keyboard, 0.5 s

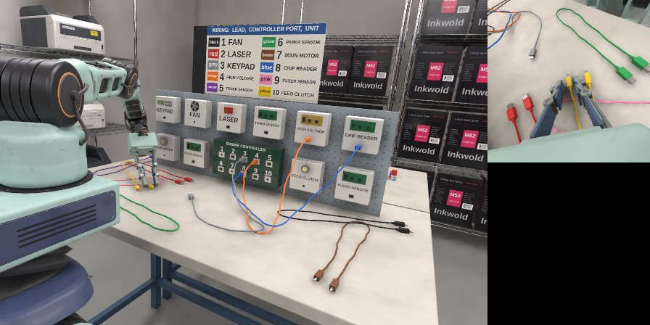R -299 344 1024, 36 70 -62, -87 0 -50, 25. Base. Camera 369, 2 24 97, 100 -7 0

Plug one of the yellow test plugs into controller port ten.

> x25
